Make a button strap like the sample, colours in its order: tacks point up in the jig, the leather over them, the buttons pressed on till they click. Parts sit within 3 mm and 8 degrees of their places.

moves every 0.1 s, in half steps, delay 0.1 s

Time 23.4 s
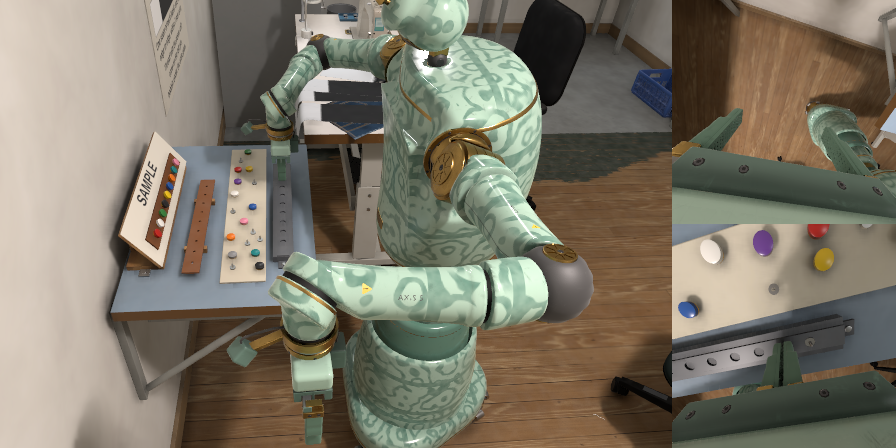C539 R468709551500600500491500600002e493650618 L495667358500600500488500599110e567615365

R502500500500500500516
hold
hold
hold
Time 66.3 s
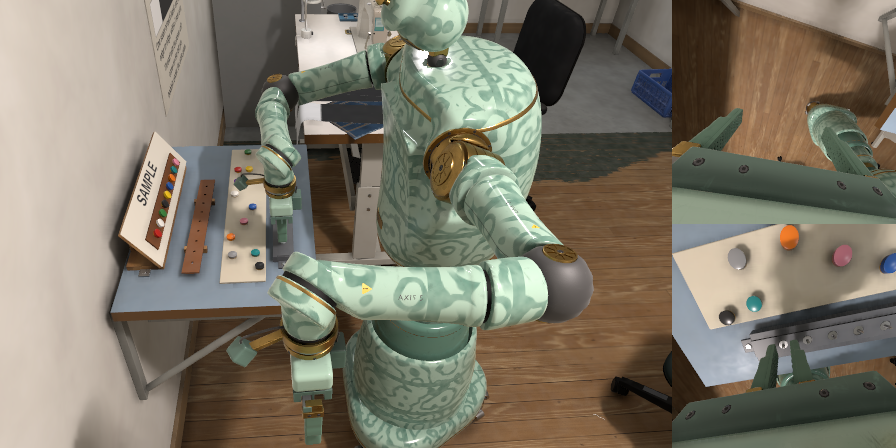C539 R472706488500600500486500599019e469653560 L495667358500600500488500599110e567615365

R422492526500442500532
R418500530500436500500
R416500529500432500500
R418502530500430500500
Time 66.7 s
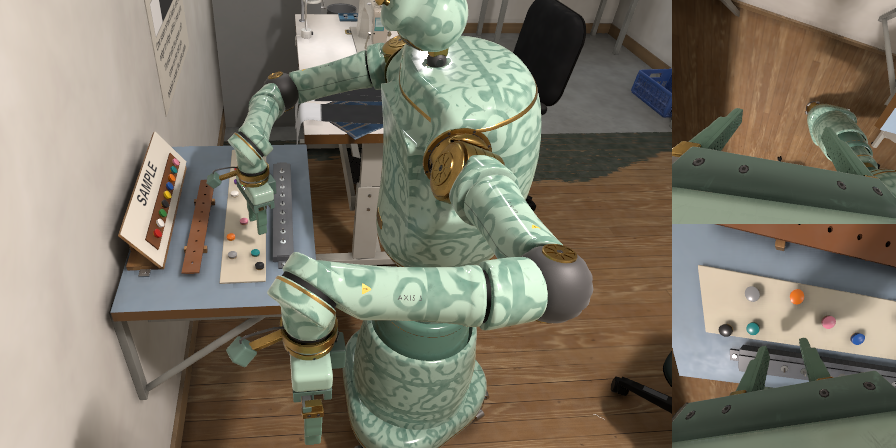C539 R457703493500600500448500585051e469654564 L494667358500600500488500599110e567615365

R416502527500428502500
R416502527498428502500
R418500528500432502500
R420500528500434502500
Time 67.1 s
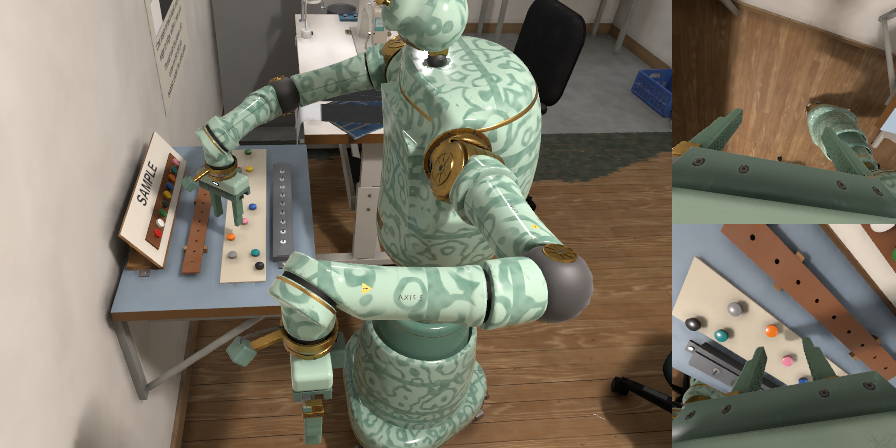C539 R439703500501600500412501548051e470657564 L494667358500600500488500599110e567615365

R426500525500438502500
R445502517500444502500
R466500510500452502500
R483498506500470502500
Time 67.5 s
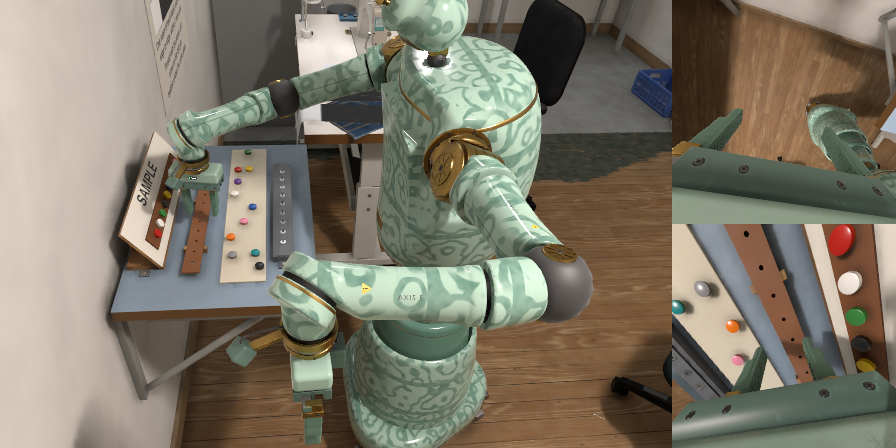C539 R424704505501600500400501506051e470656560 L494667358500600500488500599110e567615365

R494498501
hold
hold
R502526502
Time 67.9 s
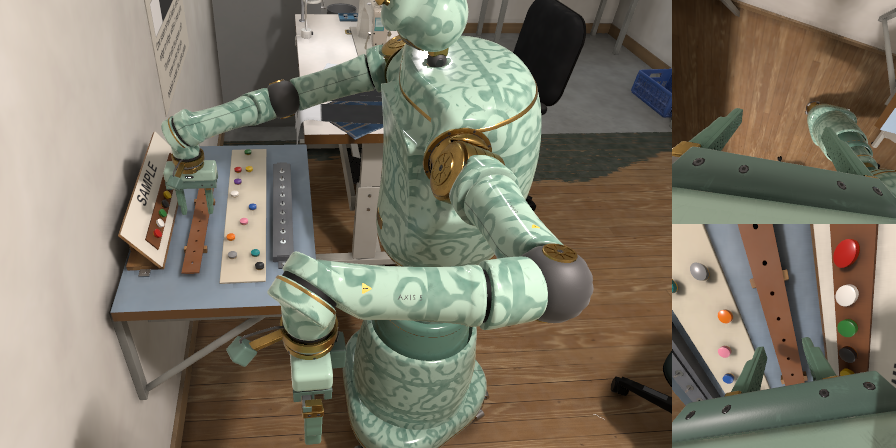C539 R422704506500600500400500492051e470656559 L494667358500600500488500599110e567615365

R501550504
R502548502
R500526500
R502510500
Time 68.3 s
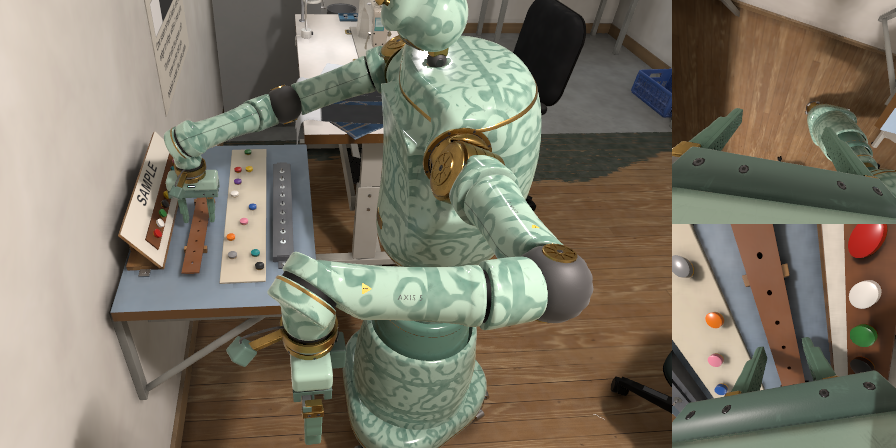C539 R422711506500600500400500493051e472660558 L494667358500600500488500599110e567615365

hold
hold
R500500500500502500460
R500500500500502500460
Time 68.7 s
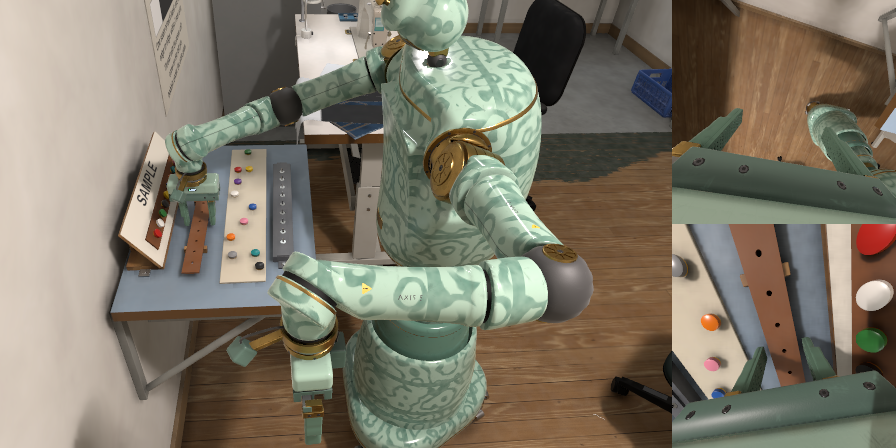C539 R422713506500600500400500493051e472661558 L494667358500600500488500599110e567615365

R500500500500500500460
R500498500500500500490
R502496500500500500490
R502482500500500500490
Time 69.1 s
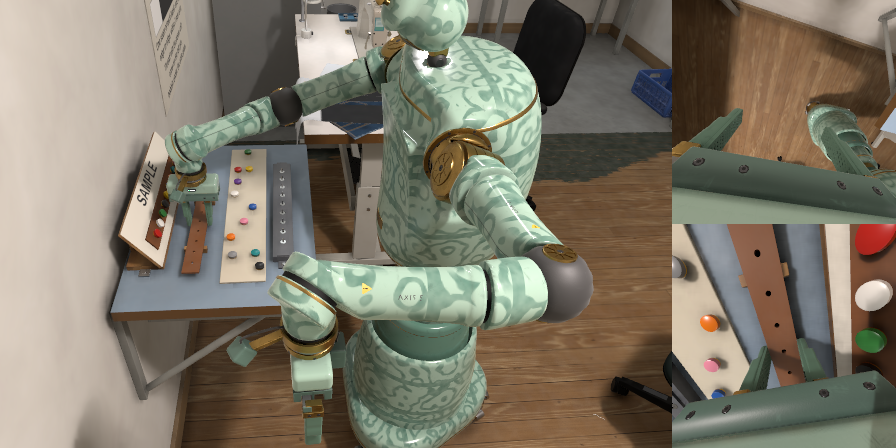C539 R422713506500600500400500493037e472660558 L494667358500600500488500599110e567615365

R506468503
R528462514
R557466526e506510561
R578480536
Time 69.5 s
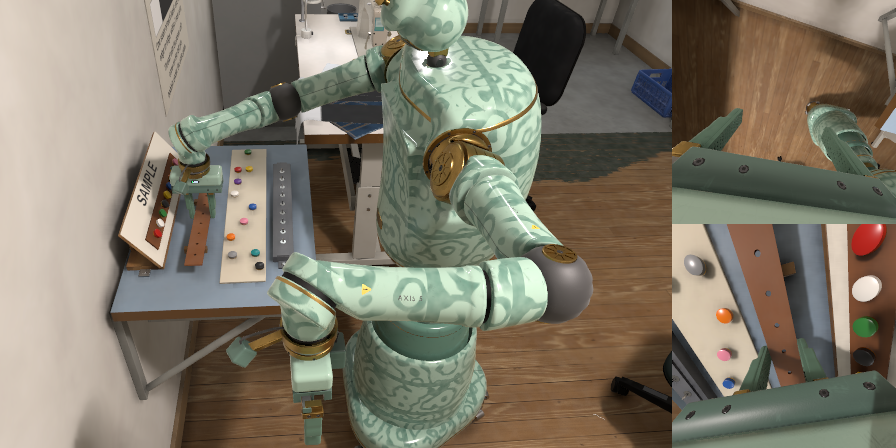C539 R426707507499600500400499493037e471659561 L494667358500600500488500599110e567615365

R586492539500498498500
R590500540
R590502540
R590504540
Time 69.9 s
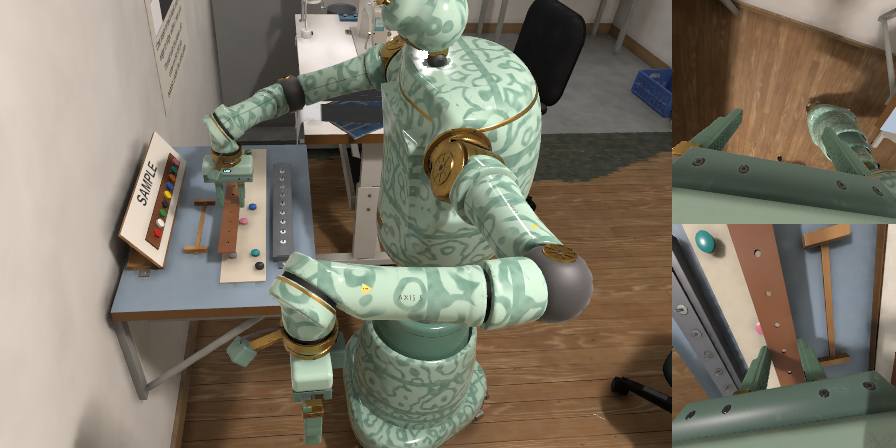C539 R443705515499600500400499493037e474662578 L494667358500600500488500599110e567615365

R584502537500498498500
R567502529e519504543
R548500520e515504526
R525500511
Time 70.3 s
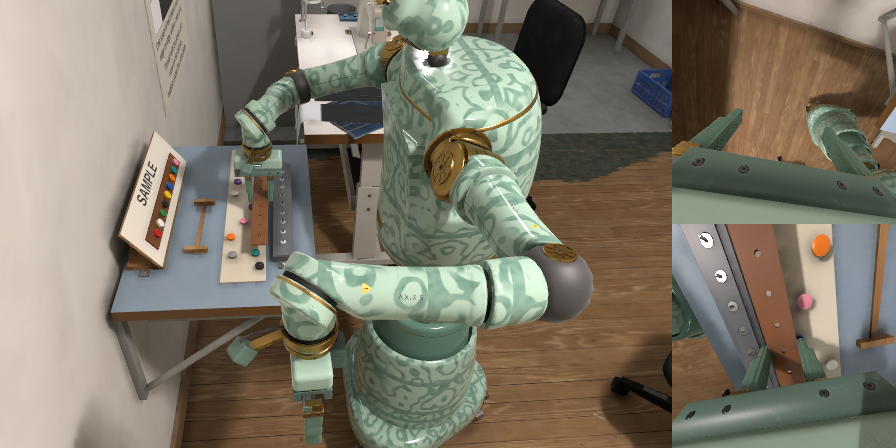C539 R459705522499600500400499492037e478662590 L494667358500600500488500599110e567615365

hold
hold
hold
R528500504
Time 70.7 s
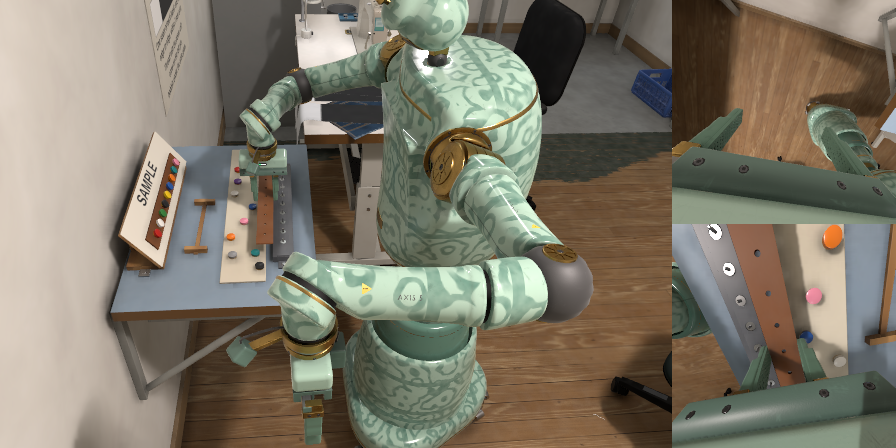C539 R460705523500600500400500492037e479662591 L494667358500600500488500599110e567615365

R552502507
R552504507
R538504503500498498500
R522504501
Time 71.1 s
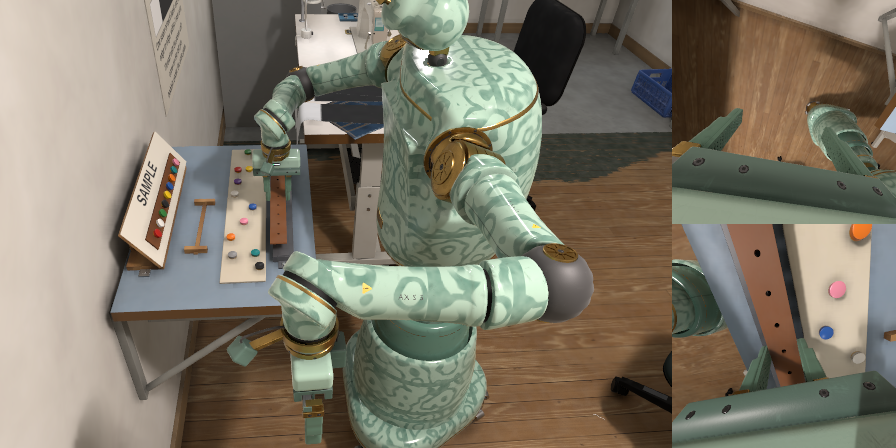C539 R469706524499600500400499492037e480662594 L495667358500600500488500599110e567615365

R508504501
R502502500
hold
hold
R500500500
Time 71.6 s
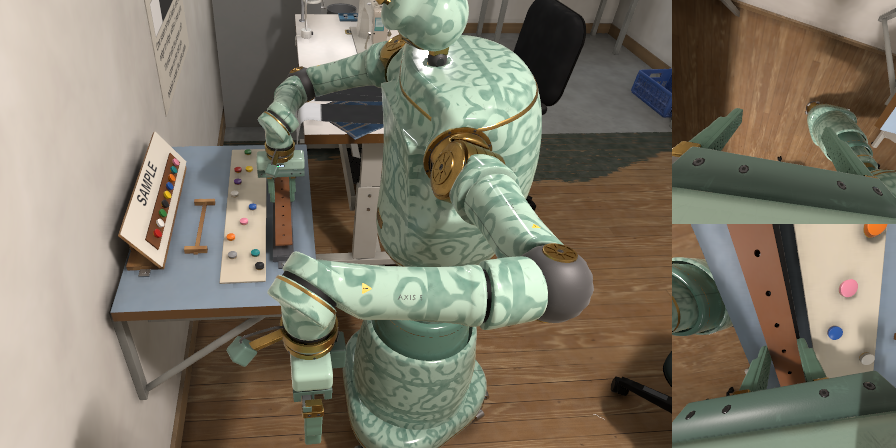C539 R471707524500600500400500491037e481663594 L494667358500600500488500599110e567615365

R500504500500502500500
R502508500
R502510500
R500508500
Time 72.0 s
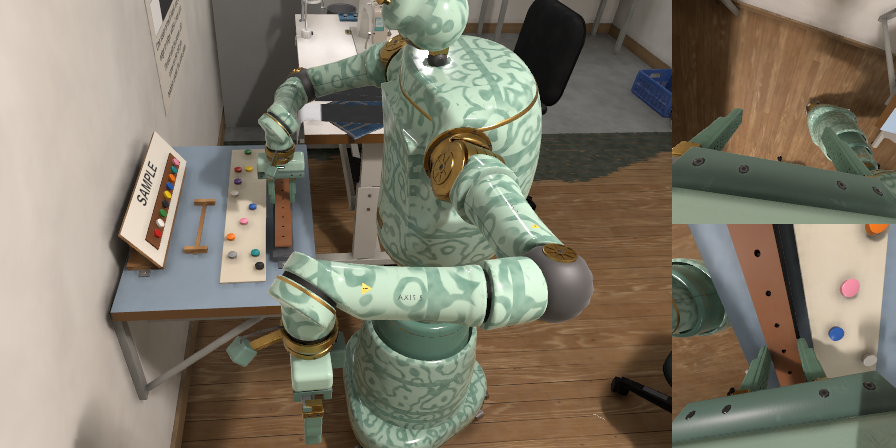C539 R471708524500600500400500492037e481664594 L494667358500600500488500599110e567615365

R500508500
R500508500
R502508500
R502506500
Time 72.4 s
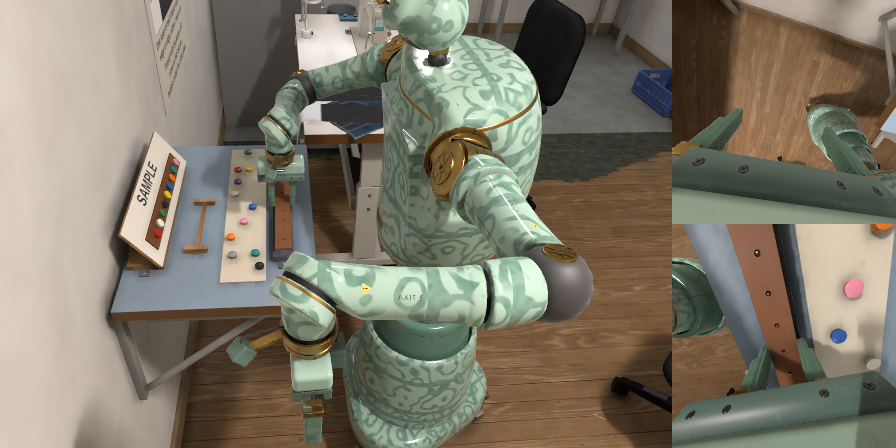C539 R471710524500600500400500492037e482665594 L494667358500600500488500599110e567615365

hold
hold
R500498502500500500511
hold
hold
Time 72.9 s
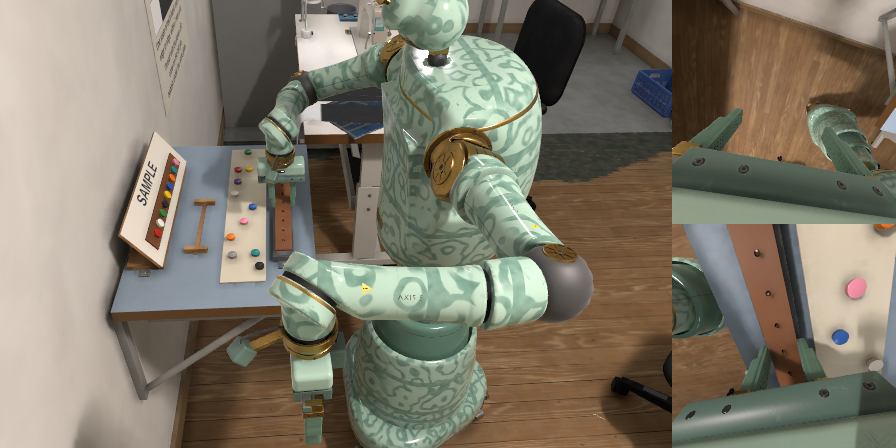C539 R471711524500600500400500492037e482665594 L494667358500600500488500599110e567615365

hold
hold
R500496500
R500492500
R502488500
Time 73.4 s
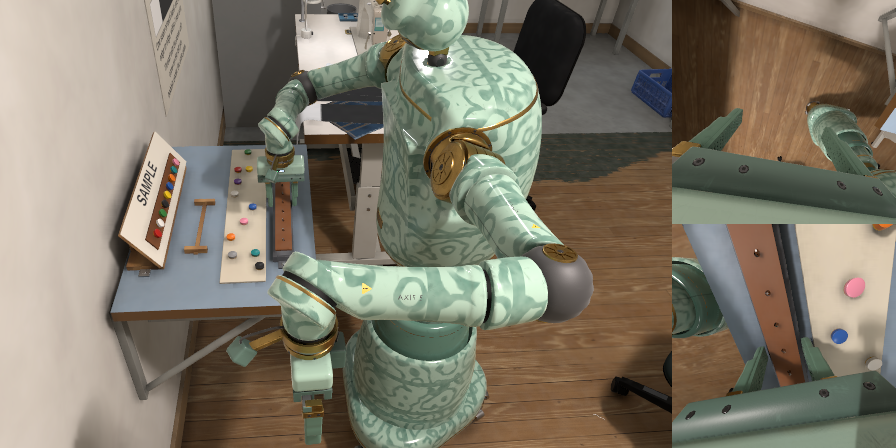C539 R471710524500600500400500492048e482665594 L494667358500600500488500599110e567615365

R502482500500504500500
R500474500500518500500e490484499
R496472499500536500500e488478500
R486476500500550500500e486474498
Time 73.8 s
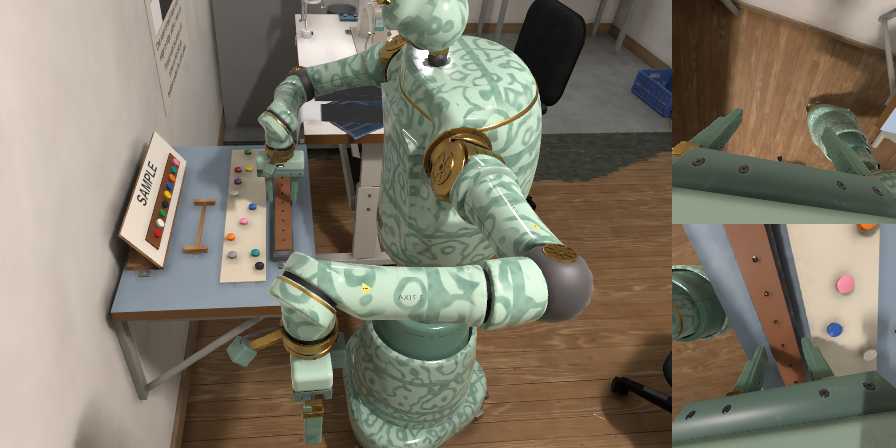C539 R471706524500600500400500501048e481663594 L494667358500600500488500599110e567615365

R472484498502558500500e486476496
R462494497502564500500
R460504497500568500480
R458508499500570502500
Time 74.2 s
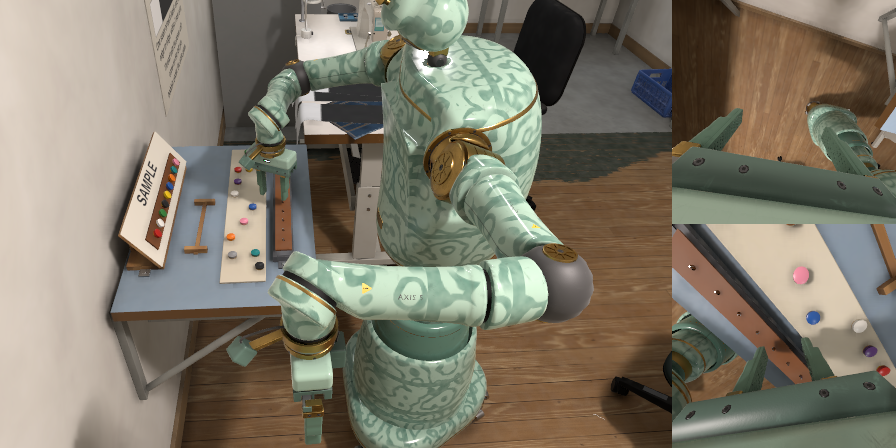C539 R464704523500600501410500543045e478658593 L494667358500600500488500599110e567615365

R460510499500572502500
R464508497500570500500e495496491
R468508498500570500500e495498491
R474506499500566500500e495496493
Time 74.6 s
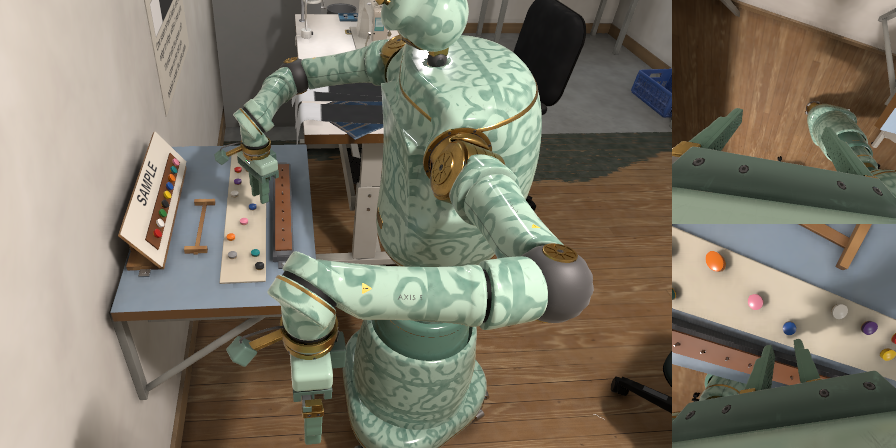C539 R456706523501600500443500582028e476656592 L494667358500600500488500599110e567615365

R480504499500562502500
R488502498500556502500
R492502499500548500500
R496500499500528500500
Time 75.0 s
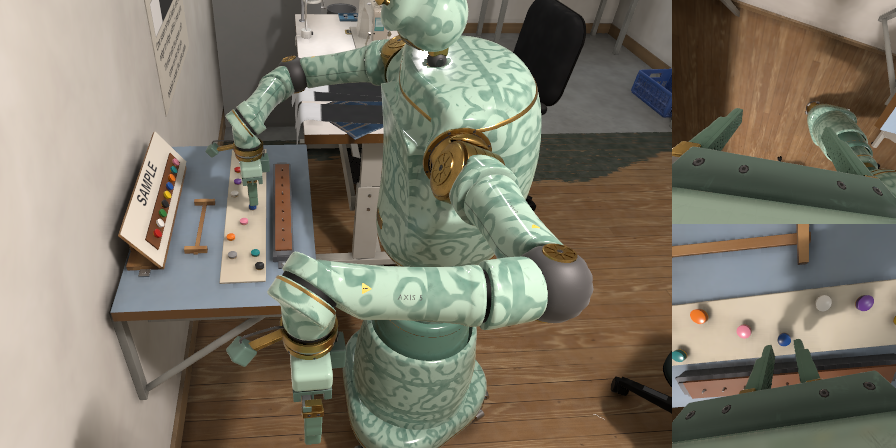C539 R452707522500600500483500599028e475654591 L494667358500600500488500599110e567615365

hold
hold
R500514502500500500500
R499528504
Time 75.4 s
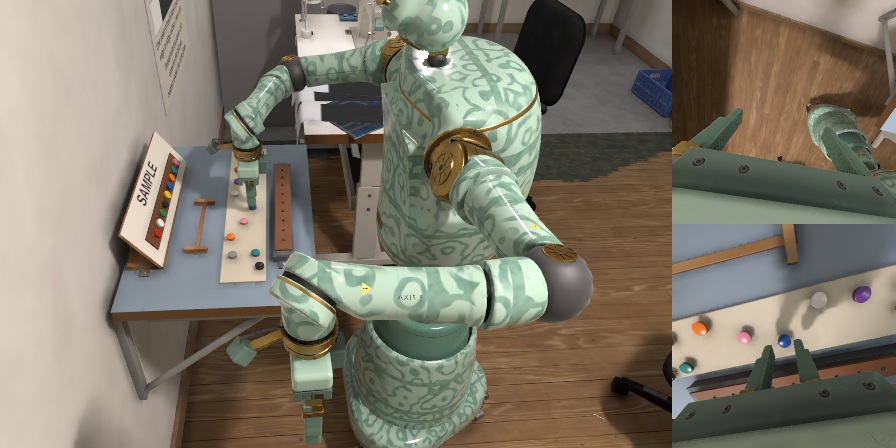C539 R452707522500600500491500600028e475654591 L494667358500600500488500599110e567615365

R501530504
R502522502
hold
hold
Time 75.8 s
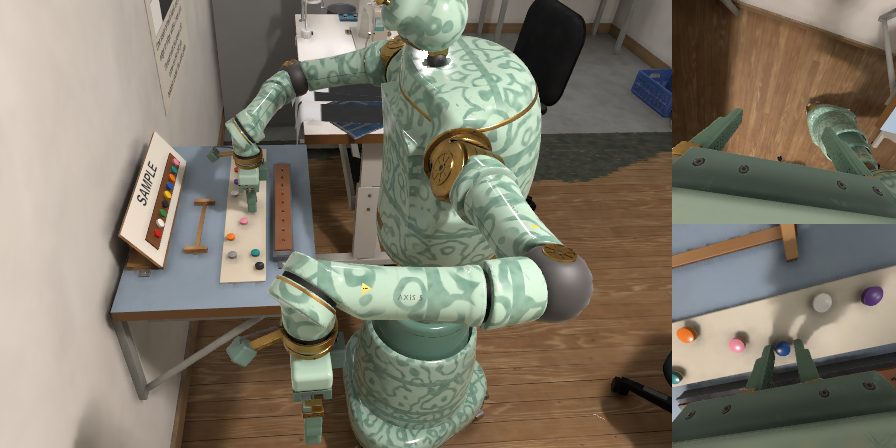C539 R452713523500600500491500600028e476657591 L494667358500600500488500599110e567615365

R500500500
R500500500500500500472
hold
hold
hold
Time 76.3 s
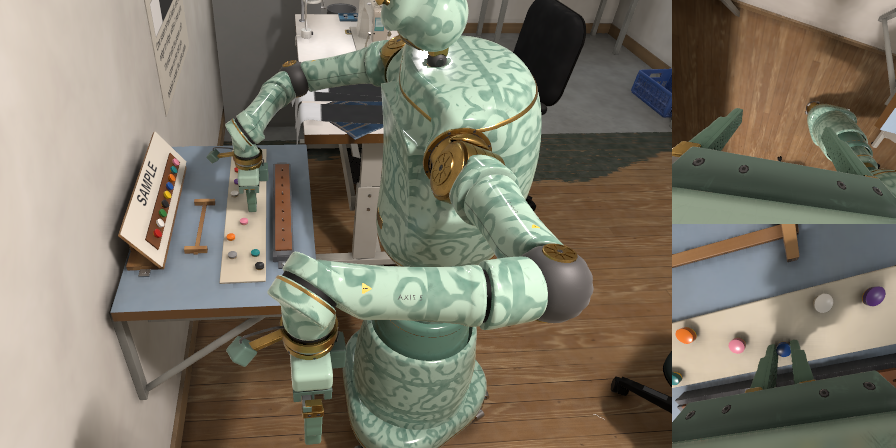C539 R452713523500600500491500600019e476657591 L494667358500600500488500599110e567615365

R500490500
R500476500
R511462507
R528450518
